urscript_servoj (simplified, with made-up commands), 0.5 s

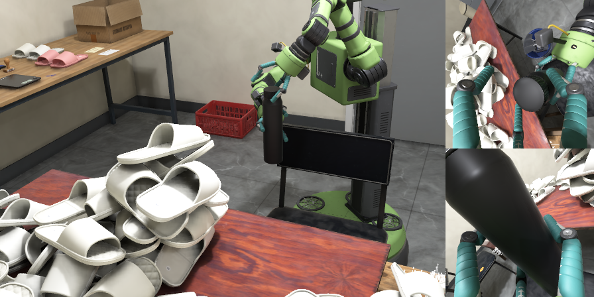R joints 65 -11 -74 68 -89 10 -31, 491 353 199, 21 98 0, 98 -21 0, 86. L joints 155 -13 130 102 71 70 -123, 517 321 319, 59 -26 -76, -70 -64 -32, 92. Torso joints 551. Camera 1076 1669 826, -26 -86 -43, -95 31 -6
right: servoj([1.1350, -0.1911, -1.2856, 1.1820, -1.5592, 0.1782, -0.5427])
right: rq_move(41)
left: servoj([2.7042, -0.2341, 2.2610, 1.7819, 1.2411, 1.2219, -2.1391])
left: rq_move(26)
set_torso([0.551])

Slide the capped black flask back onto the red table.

right: servoj([1.1420, -0.1879, -1.2919, 1.1867, -1.5699, 0.1744, -0.5249])
right: rq_move(75)
left: servoj([2.7061, -0.2346, 2.2607, 1.7829, 1.2397, 1.2228, -2.1383])
left: rq_move(147)
